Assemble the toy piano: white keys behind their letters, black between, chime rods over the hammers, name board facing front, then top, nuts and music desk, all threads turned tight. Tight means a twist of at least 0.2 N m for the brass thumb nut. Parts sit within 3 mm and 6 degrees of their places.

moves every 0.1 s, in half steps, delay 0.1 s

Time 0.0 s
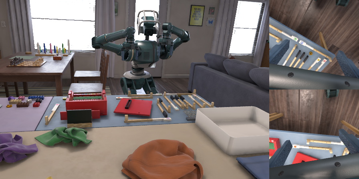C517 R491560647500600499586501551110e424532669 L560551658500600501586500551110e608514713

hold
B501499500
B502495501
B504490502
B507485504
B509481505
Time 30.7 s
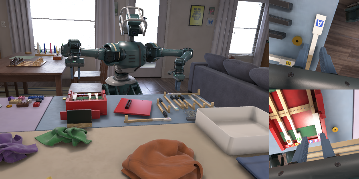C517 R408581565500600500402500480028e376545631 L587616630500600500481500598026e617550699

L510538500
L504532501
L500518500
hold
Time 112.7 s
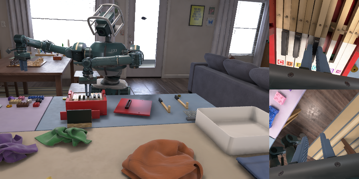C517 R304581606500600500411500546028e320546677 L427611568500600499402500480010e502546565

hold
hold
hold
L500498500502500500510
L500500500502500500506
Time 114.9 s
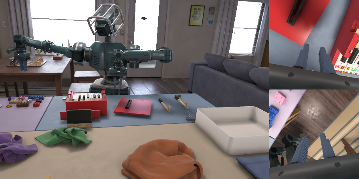C517 R304581606500600500411500546028e320545677 L482597572500600500402500481024e559542587

L625518525
L625518527
L624516529
L624514531500502498500
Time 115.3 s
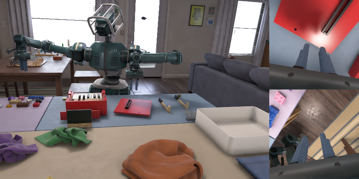C517 R305581606500600500411500546028e320545677 L508600577499600500402499481024e578548614

L625514535
L623516535
L621514538
Re500498500 L622514540e492526630
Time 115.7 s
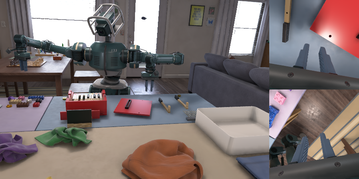C517 R304581606500600500411500546028e320545677 L533603584499600499402499482024e583553645

L618514542e481526614
Re500500500 L619516544e476522607
L619514548502500498500e473512593
L617514549e473510572
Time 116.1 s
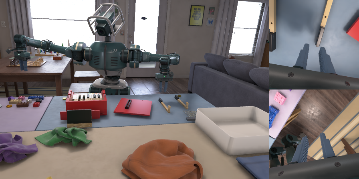C517 R305581606500600500411500546028e320545677 L559606593499600499402499482024e579558668

L611514546e475510558
L589518538
L560518525500502498500
L531512512
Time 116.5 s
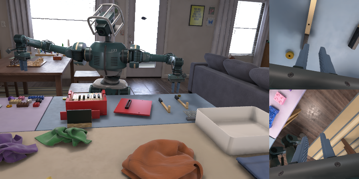C517 R305581606500600500411500546028e320545677 L579610601500600500402500482024e574559677

L511504504
L502500500500500500500
hold
hold
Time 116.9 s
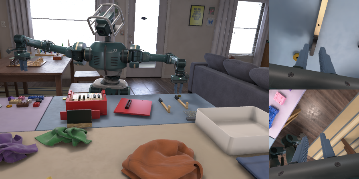C517 R304581606500600500411500546028e320545677 L582611602500600500402500483024e574559678

hold
hold
L497518505
L496536509
L498542509
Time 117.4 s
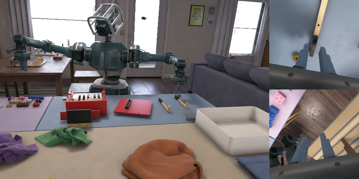C517 R304581606500600500411500546028e320545677 L581615603500600500402500483024e574559678

L499536504
L500522500e500504500
L500508500e500504500
Le500506498
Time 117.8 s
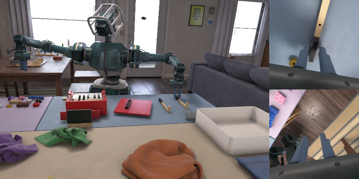C517 R304581606500600500411500546028e320545677 L581619604500600500402500483024e574559679

L500500500500500500476
hold
L500500500
hold
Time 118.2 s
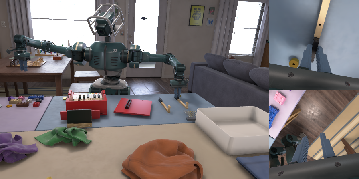C517 R304581606500600500411500546028e320545677 L581619604500600500402500483011e573559679

hold
hold
L493470497
L482442493
L449436479
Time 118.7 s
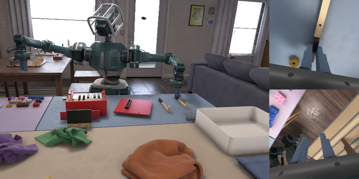C517 R305581606500600500411500546028e320545677 L580615603500600499402500483010e574559679

L416448465e519500462
L396462455e527500440
L389472452e530492425
L385478453e530488411
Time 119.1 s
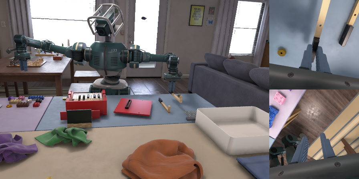C517 R304581606500600500411500546028e320545677 L563605596501600500402501483010e579558667

L383480455498498502500e528482403
L381480456e521480388
L382480458
L384476457
